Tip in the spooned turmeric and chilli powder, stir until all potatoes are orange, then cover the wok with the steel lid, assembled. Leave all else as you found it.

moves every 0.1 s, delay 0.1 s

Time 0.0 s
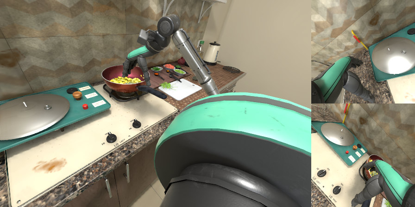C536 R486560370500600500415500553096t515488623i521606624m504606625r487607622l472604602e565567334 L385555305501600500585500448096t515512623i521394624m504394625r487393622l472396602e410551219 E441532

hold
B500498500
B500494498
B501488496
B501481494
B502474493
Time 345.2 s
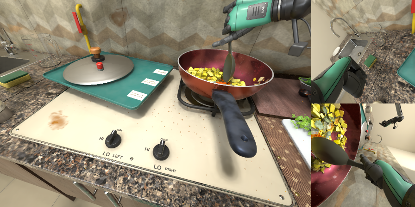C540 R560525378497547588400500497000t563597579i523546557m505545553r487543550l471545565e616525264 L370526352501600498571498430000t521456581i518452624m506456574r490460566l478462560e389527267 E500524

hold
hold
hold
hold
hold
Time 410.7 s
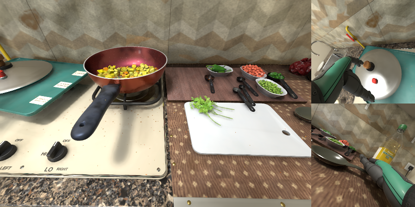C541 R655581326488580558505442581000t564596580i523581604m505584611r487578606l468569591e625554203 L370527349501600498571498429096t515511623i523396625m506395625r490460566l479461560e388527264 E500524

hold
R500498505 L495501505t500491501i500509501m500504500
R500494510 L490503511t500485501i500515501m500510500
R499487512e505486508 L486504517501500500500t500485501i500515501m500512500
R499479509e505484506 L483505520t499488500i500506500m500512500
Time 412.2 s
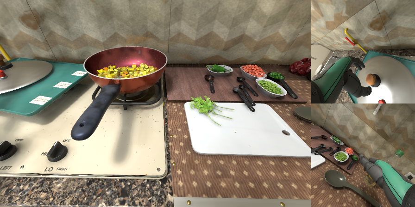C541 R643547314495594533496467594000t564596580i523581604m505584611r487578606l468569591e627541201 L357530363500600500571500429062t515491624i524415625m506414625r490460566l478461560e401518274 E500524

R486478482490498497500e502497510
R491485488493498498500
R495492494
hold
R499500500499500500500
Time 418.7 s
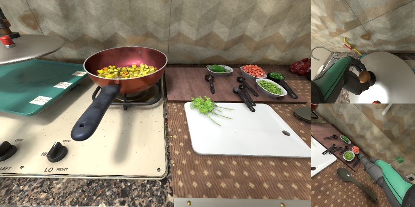C541 R637537305499598518491482598000t564596580i523581604m505584611r487578606l468569591e628538204 L385516362500600500570500429032t515477624i524430625m505430625r490457556l478458551e404517276 E500524

L545490499500502500500
L546493498499502500500
L546496498499502500500
L546498498500503499500
L546499499
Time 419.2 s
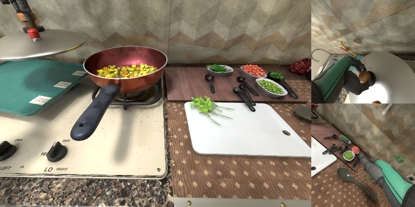C541 R637537305499598517491482598000t564596580i523581604m505584611r487578606l468569591e628538204 L408512362499600500568500427032t515477624i524430625m505430625r490457556l478458551e410517279 E500524

L547499499500502500500e517497508
L547498498500502500500
L547498498500503500500
L547498498500503500500
L546499498500502500500
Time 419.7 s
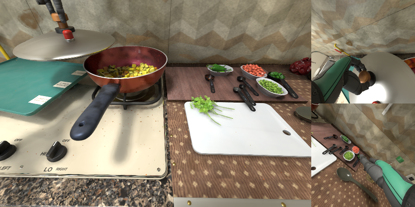C541 R637537305499598517491483598000t564596580i523581604m505584611r487578606l468569591e628538204 L433512362500600500565500424032t515477624i524430625m505430625r490457556l478458551e419517283 E500524

L544499499500502499500e522492505
L542500499500502499500e521490504
L538501498500502500500e519492503
L535503498
L531504499
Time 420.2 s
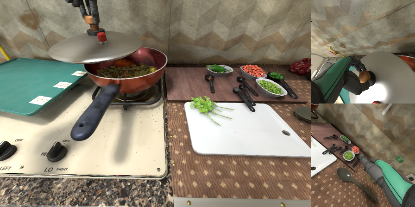C541 R637537305499598517491483598000t564596580i523581604m505584611r487578606l468569591e628539204 L457514362500600500562500422032t515477624i524430625m505430625r490457556l478458551e432514287 E500524

L529505499e515496501
L527507499
L525507499e511493499
L522506499e509492498
L516503498e506491498
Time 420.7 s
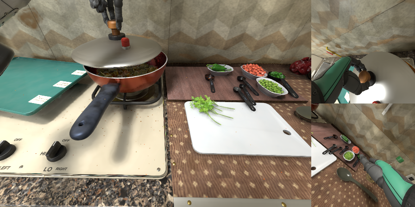C541 R637536305499598518491482598000t564596580i523581604m505584611r487578606l468569591e628538204 L470518362500600500562500421032t515477624i524430625m505430625r490457556l478458551e437513287 E500524

L509501498t501474492m501513496
hold
hold
hold
hold
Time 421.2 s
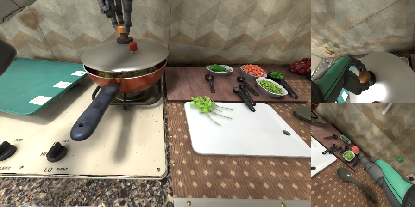C541 R637537305499598517491483598000t564596580i523581604m505584611r487578606l468569591e628538204 L475519362500600500562500421032t514477624i524431625m507429626r490457556l478458551e439511287 E500524

hold
hold
hold
hold
hold
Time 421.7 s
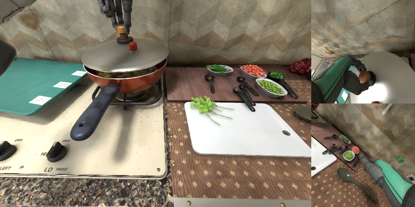C541 R637537305499598517491482598000t564596580i523581604m505584611r487578606l468569591e628538204 L475519362500600500562500421032t514477624i524431625m507429626r490457556l478458551e439511287 E500524

hold
hold
hold
Lt503474492i497514496m499514495
hold
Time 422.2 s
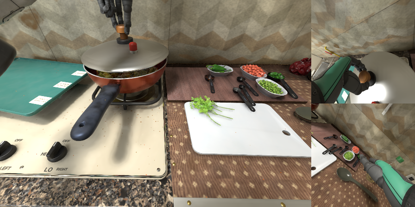C541 R637537305499598517491482598000t564596580i523581604m505584611r487578606l468569591e628538204 L475519362500600500562500421032t514477624i524431625m507429626r490457556l478458551e439511287 E500524

hold
hold
hold
hold
hold
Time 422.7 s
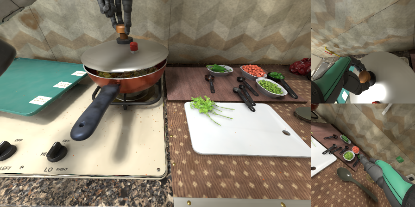C541 R637537305499598517491482598000t564596580i523581604m505584611r487578606l468569591e628538204 L475519362500600500562500421032t515477624i523430625m506430626r490457556l478458551e439511287 E500524

hold
hold
hold
hold
hold
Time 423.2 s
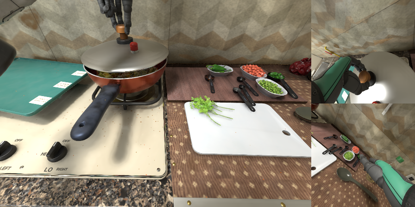C541 R637537305499598517491482598000t564596580i523581604m505584611r487578606l468569591e628538204 L475519362500600500562500421032t515477624i523430625m506430626r490457556l478458551e439511287 E500524

hold
hold
hold
hold
hold
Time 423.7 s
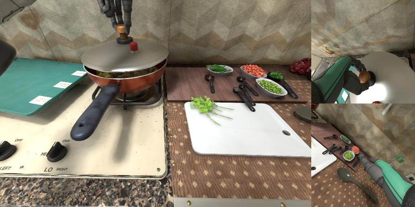C541 R637537305499598517491482598000t564596580i523581604m505584611r487578606l468569591e628538204 L475519362500600500562500421032t515477624i523430625m506430626r490457556l478458551e439511287 E500524

hold
L499502498
L499507498e492502499
L499509498e491501499
L499507499e494499499
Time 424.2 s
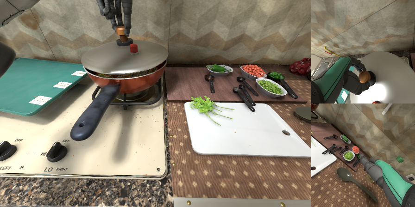C541 R637537305499598518491482598000t564596580i523581604m505584611r487578606l468569591e628538204 L474521362500600500562500421032t515477624i523430625m506430626r490457556l478458551e437512287 E500524

L500503499
L500498499500501500500
hold
L500498499
hold
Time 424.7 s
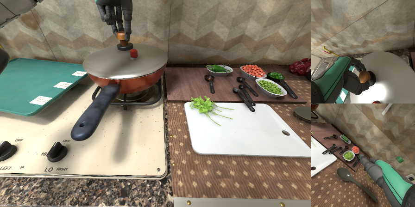C541 R637537305499598518491482598000t564596580i523581604m505584611r487578606l468569591e628538204 L474524362500600500561500421032t515477624i523430625m506430626r490457556l478458551e436512287 E500524

hold
hold
L501498499
L501500499500499500500
L501501499
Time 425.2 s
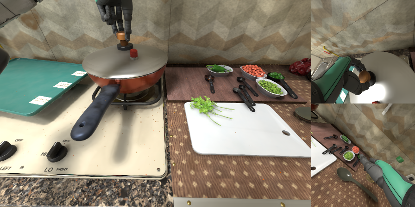C541 R637537305499598518491482598000t564596580i523581604m505584611r487578606l468569591e628538204 L474524362500600500561500421032t515477624i523430625m506430626r490457556l478458551e436512287 E500524

L500501499
L500501499
L499502499
L500498499
hold
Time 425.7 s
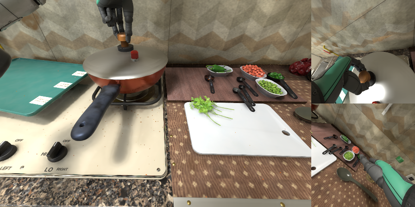C541 R637537305499598518491482598000t564596580i523581604m505584611r487578606l468569591e628538204 L475525361500600500562500422032t515477624i523430625m506430626r490457556l478458551e435513287 E500524

L500498500
hold
hold
hold
hold
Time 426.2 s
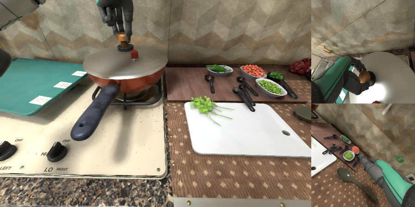C541 R637537305499598517491482598000t564596580i523581604m505584611r487578606l468569591e628538204 L475525361500600500562500422032t515477624i523430625m506430626r490457556l478458551e436513287 E500524

hold
hold
hold
hold
hold
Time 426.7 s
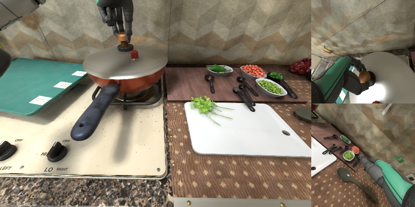C541 R637537305499598518491482598000t564596580i523581604m505584611r487578606l468569591e628538204 L475525362500600500562500422032t515477624i523430625m506430626r490457556l478458551e436513287 E500524

hold
hold
hold
L500499499
hold
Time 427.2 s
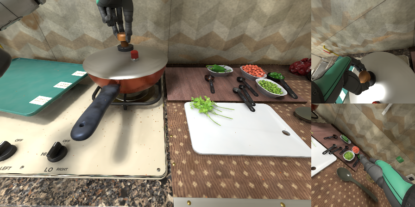C541 R637537305499598518491482598000t564596580i523581604m505584611r487578606l468569591e628538204 L474525362500600500562500422032t515477624i523430625m506430626r490457556l478458551e436513287 E500524

L500500499
L500501499
hold
hold
hold
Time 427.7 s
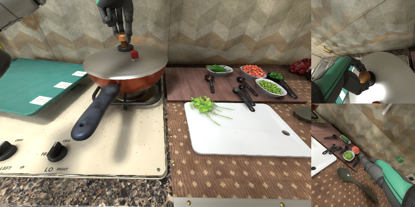C541 R637537305499598518491482598000t564596580i523581604m505584611r487578606l468569591e628538204 L475525361500600500562500422032t515477624i523430625m506430626r490457556l478458551e436513287 E500524

hold
L500498500
hold
hold
hold
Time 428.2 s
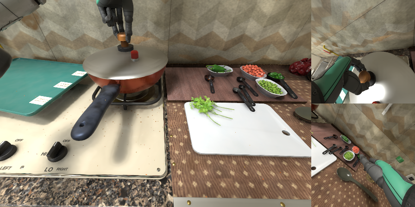C541 R637537305499598517491482598000t564596580i523581604m505584611r487578606l468569591e628538204 L475525361500600499562500422032t515477624i523431625m506430625r490457556l478458551e436513287 E500524

hold
hold
hold
hold
hold
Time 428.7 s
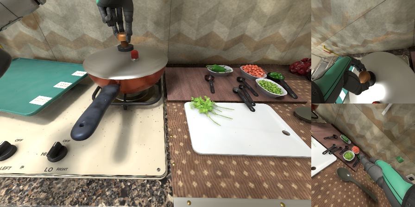C541 R637537305499598518491482598000t564596580i523581604m505584611r487578606l468569591e628538204 L475525361500600500562500422032t515477624i523430625m506430626r490457556l478458551e436513287 E500524

hold
hold
hold
L500499499t501478494i499511497m500511496
Lt500490498i500505499m500505499
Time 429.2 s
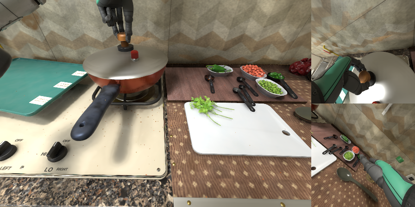C541 R637537305499598518491482598000t564596580i523581604m505584611r487578606l468569591e628538204 L475525361500600500562500422032t515477624i523430625m506430626r490457556l478458551e436513287 E500524

Lt500501500i500499500m500499500
Lt500501500
Lt500501500i499498500m500498500
Lt500502500i499498500m500498500
L500500500t500504500i500496500m500496500
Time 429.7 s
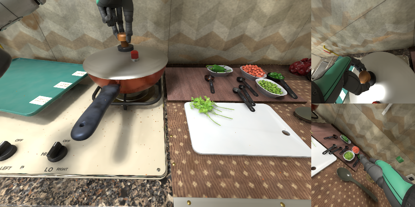C541 R637537305499598518491482598000t564596580i523581604m505584611r487578606l468569591e628538204 L475525361500600500562500422037t515479625i523428625m506428626r490457556l478458551e436513287 E500524

Lt500509500i500491500m500491500r500501502l500501504
Lt500509500i501490500m500491500r500502506l500501503
Lr500501504l501502506
Lr500502506l501501504
Ll500500503
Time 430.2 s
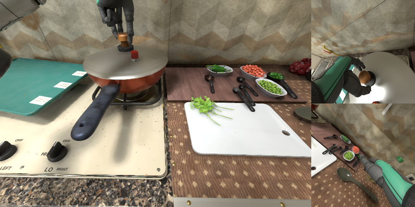C541 R637537305499598518491482598000t564596580i523581604m505584611r487578606l468569591e628538204 L475525361500600500562500422057t515489625i524417626m506417626r490458560l478460555e436513287 E500524

Ll500500502
Lr500500502
hold
hold
hold
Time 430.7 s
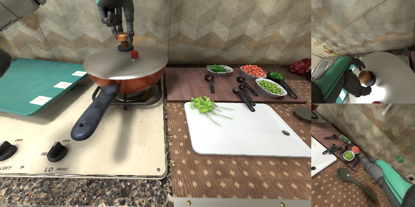C541 R637537305499598518491482598000t564596580i523581604m505584611r487578606l468569591e628538204 L475525361500600500562500422058t515490625i524417625m506417626r490460565l479461559e436513287 E500524

hold
L499493500t500504500i500496500m500496500e501493498
L499486499t500509500i500491500m500490500e501485495
Re500502500 L499475499t500514500i500486500m500486500e506476492
L498468497t500516499i500485499m500484499e510473491
